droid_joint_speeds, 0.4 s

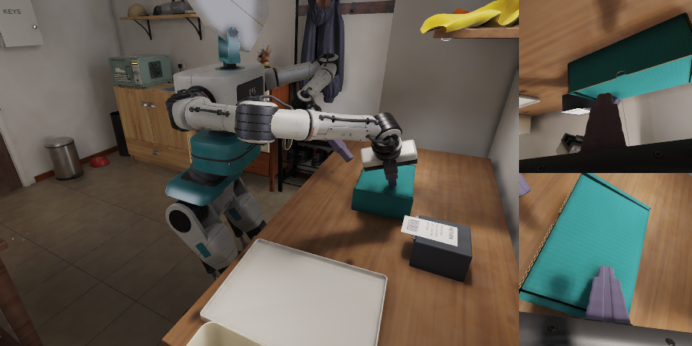R joints 98 28 -106 69 129 -51 105, 616 -44 92, 17 60 -78, 95 11 29, 0. L joints 103 33 -109 134 31 -67 94, 477 11 126, 74 -37 -57, 45 89 0, 0. Torso joints 279. Base. Camera 582 -931 519, -37 82 -44, 92 40 -2

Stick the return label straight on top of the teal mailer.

[0.32, 0.29, -0.08, 0.29, -0.13, -0.03, 0.21, 0.88, 0.52, 0.34, 0.01, -0.74, 2.09, 0.28, -1.46, 1.00, -0.004, 0.000, 0.000, 0.000]
